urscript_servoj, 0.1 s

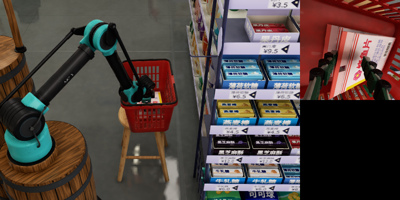R joints -90 64 159 20 73 38, 132 676 539, -33 29 -90, -68 59 44, 51. Camera 1248 -364 1826, -56 54 -63, 70 72 -1
servoj([-1.5631, 1.1086, 2.7739, 0.3516, 1.2758, 0.6560])
rq_move(143)

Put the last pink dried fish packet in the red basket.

servoj([-1.5783, 1.1428, 2.7694, 0.2911, 1.3127, 0.6862])
rq_move(135)
